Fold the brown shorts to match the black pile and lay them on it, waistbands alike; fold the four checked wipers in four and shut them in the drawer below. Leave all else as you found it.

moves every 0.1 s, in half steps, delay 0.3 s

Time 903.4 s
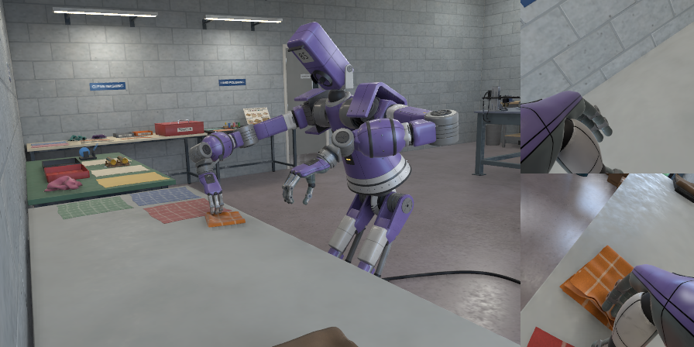C511 R452608650498597526539525411041t514519625i521575625m504575625r487576622e483546716 L524581560474596496589526539046t515484624i521422626m504422625r487422622e633532562

R497512505
R498510503
hold
hold
hold
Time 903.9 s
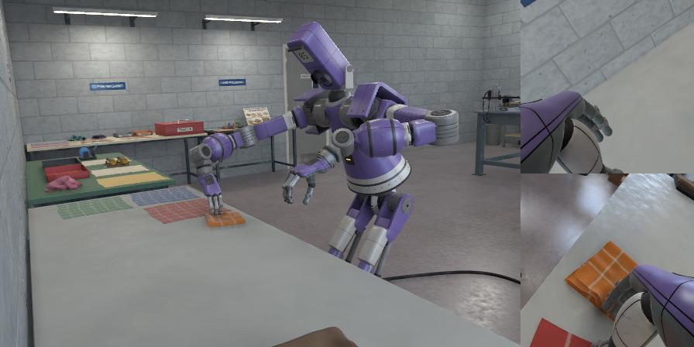C511 R452610652498597526539525411041t514519625i521575625m504575625r487576622e483547717 L524581560474596496589526539046t515484624i521422626m504422625r487422622e633532562

hold
R499502502
hold
R500504500
R500504500
Rm501500500
R501504503
hold
Rm500501500
hold
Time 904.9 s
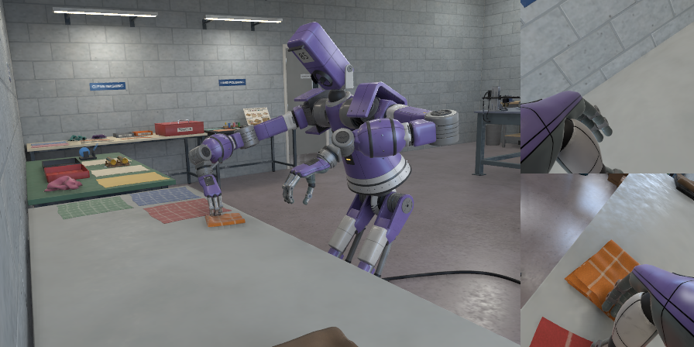C511 R452611652498597526539524411041t514519625i521575625m504575625r487576622e483547717 L524581560474596496589526539046t515484624i521422626m504422625r487422622e633532562

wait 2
Rr500500499
R499500502 L497500501
R497488501498504499500 L484504505499500497500
R496472500498508499500i501501500m499501501 L470508509500498496500t500499500i500501500m500501500r500501500
R494458499496512500500r500500501 L457510511501496494500
R495456497495516502500i500499500 L449512513501498494500t500498500
R492470498495524502500i499499500m500499500 L443514516501498494500t500499500i500501500m500501500
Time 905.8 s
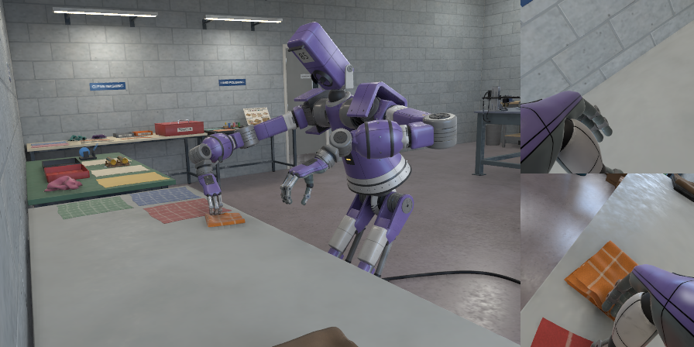C511 R451608653499597525537524410042t514519625i521575625m504576625r487575621e483546719 L521582561476597496589524539046t515484624i521422626m504422625r487422622e629538562

R491486495495530502500 L443514516501498494500
R488494493495534502500 L441516515501498494500
R489494491495534504500 L444514515500498496500
R487496490495536504500 L446514516500496496500
R488498489495534504500e499494513 L447514514500496496500r500501500
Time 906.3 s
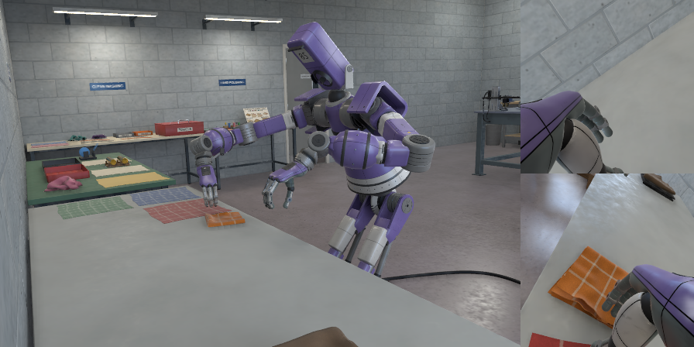C511 R449601651503598520514519403041t514519625i521575625m504575626r487576622e483545725 L506586565482598497589518541044t515483624i521424626m504424625r487423622e611553563

R487498486495534504500 L444516515501498494500
R486496483495536504500 L445514513501498494500
R486496481495536504500 L447514514501498494500
R484496480495534504500 L449512513500498496500
R483498477495534504500 L449514513500498496500
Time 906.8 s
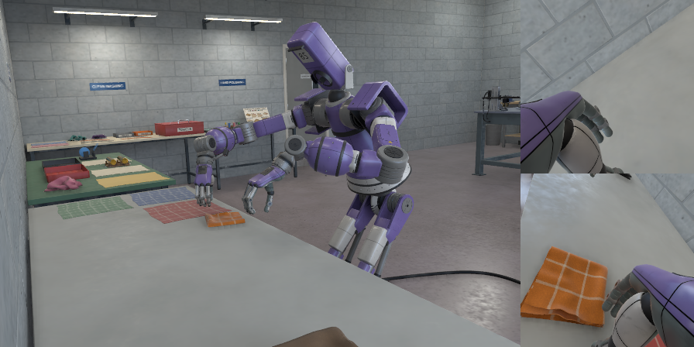C511 R445600648505599515480515403041t514519625i521575625m504575626r487576622e483544728 L491590569488599498589512544044t515482624i521424626m504424625r487424622e592560567

R484498475495536504500 L449514513500498496500i500501500m500501500
R482500474495536504500 L449512513500498496500
R482500471495534504500 L452512512501498494500
R482500471495534504500 L455512512501496494500
R481498469497534505500e498494467 L455512512500496496500
